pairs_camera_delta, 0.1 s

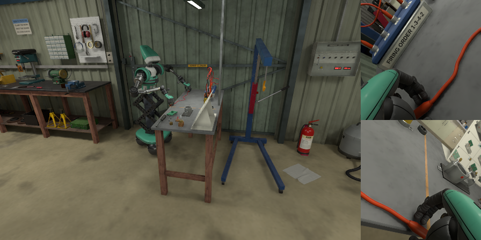R -109 -183 2322, 6 95 31, 83 13 -54, 27, tips 15 24 124, 24 67 126, 6 65 126, -10 40 66, -22 39 59. L 119 -428 2864, 20 85 48, -86 -8 51, 29, tips 14 -23 125, 23 -67 125, 7 -65 126, -10 -40 66, -21 -39 59. Base. Camera 1574, -4 -92 -39

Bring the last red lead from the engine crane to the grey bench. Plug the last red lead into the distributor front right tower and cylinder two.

R: position x=+1 y=+2 z=+1 rotation rx=+0.0 ry=-0.1 rz=+0.2 grip=-9 thumb thumb_x=+0 thumb_y=+3 thumb_z=+0 index index_x=+0 index_y=-6 index_z=-1 middle middle_x=+0 middle_y=-6 middle_z=-1 ring ring_x=+0 ring_y=+0 ring_z=+0 little little_x=+0 little_y=+0 little_z=-1 | L: position x=+2 y=+6 z=+4 rotation rx=-0.1 ry=-0.1 rz=+0.0 grip=-20 thumb thumb_x=+1 thumb_y=-6 thumb_z=+0 index index_x=+0 index_y=+5 index_z=+0 middle middle_x=+0 middle_y=+6 middle_z=+0 | base forward=+0 left=+0 turn_left=+0.0
